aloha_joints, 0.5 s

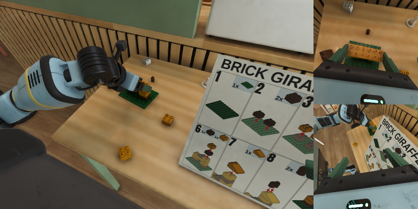R joints 87 38 -14 137 -82 90 8, 382 -114 275, 20 79 -57, 97 -25 -1, 110. L joints 71 54 -38 124 -139 80 41, 563 274 63, 66 -9 -75, -16 -99 -2, 95. Torso joints 320. Base. Camera 211 33 436, 59 27 -76, 42 -91 0
[1.247, 0.940, -0.663, 2.167, -2.428, 1.389, 0.719, 0.86, 1.517, 0.660, -0.251, 2.394, -1.429, 1.573, 0.148, 1.00, 0.320, 0.000, 0.000, 0.000]

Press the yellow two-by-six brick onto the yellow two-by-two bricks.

[1.287, 0.911, -0.654, 2.101, -2.327, 1.436, 0.685, 0.77, 1.517, 0.659, -0.253, 2.394, -1.431, 1.573, 0.148, 1.00, 0.320, 0.000, 0.000, 0.000]
